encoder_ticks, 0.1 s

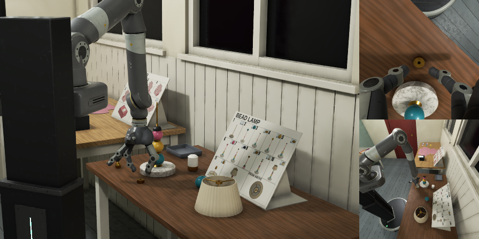R joints 4 60 1 114 -8 6 -89, 493 -29 64, 0 0 -100, 1 100 0, 42, tips 0 -34 176, 30 125 157, 0 31 178, -30 125 157. Torso joints 904. Base. Camera -1378 -1000 749, 90 38 -23, 39 -92 0
2097,2733,2054,3348,1960,2118,1039,42,0,-34,176,30,125,157,0,31,178,-30,125,157,904,0,0,2048

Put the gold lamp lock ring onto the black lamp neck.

2095,2761,2053,3334,1961,2104,1045,42,0,-34,176,30,125,156,0,31,178,-30,125,157,904,0,0,2048
